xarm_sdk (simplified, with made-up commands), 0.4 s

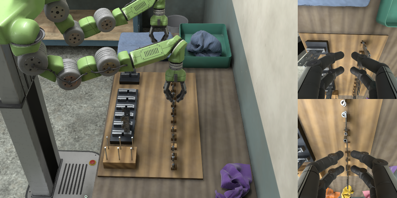R 652 -77 186, 0 -26 -97, 100 0 0, 14, tips 18 -15 147, 18 15 147, -18 15 147, -18 -15 147. L 567 332 219, 0 -25 -97, 100 0 0, 14, tips 18 15 146, 18 -15 146, -18 -14 146, -18 14 146. Base. Camera 611 -1375 1369, -4 73 -68, 100 5 -2
right.set_servo_cartesian([652.1, -77.1, 185.6, -179.8, 15.0, 89.9])
right.set_gripper_position(93)
right.move_thumb(18.5, -14.9, 146.7)
right.move_index(18.4, 14.9, 146.8)
right.move_middle(-18.4, 14.9, 146.6)
right.move_ring(-18.4, -14.8, 146.7)
left.set_servo_cartesian([566.7, 332.4, 219.2, -179.8, 14.7, 90.2])
left.set_gripper_position(95)
left.move_thumb(18.4, 15.3, 146.5)
left.move_index(18.4, -14.8, 146.3)
left.move_middle(-18.4, -14.3, 146.3)
left.move_ring(-18.4, 14.4, 146.3)
base.move(0.0, 0.0, 0.0)

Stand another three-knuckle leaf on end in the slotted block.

right.set_servo_cartesian([651.9, -77.2, 162.8, -180.1, 14.9, 90.3])
right.set_gripper_position(96)
right.move_thumb(18.4, -14.1, 146.7)
right.move_index(18.4, 15.0, 146.8)
right.move_middle(-18.4, 14.3, 147.0)
right.move_ring(-18.4, -14.3, 146.5)
left.set_servo_cartesian([565.7, 332.3, 219.5, -179.8, 14.7, 90.2])
left.set_gripper_position(97)
left.move_index(18.4, -15.2, 146.4)
left.move_middle(-18.4, -14.6, 146.4)
left.move_ring(-18.4, 14.7, 146.4)
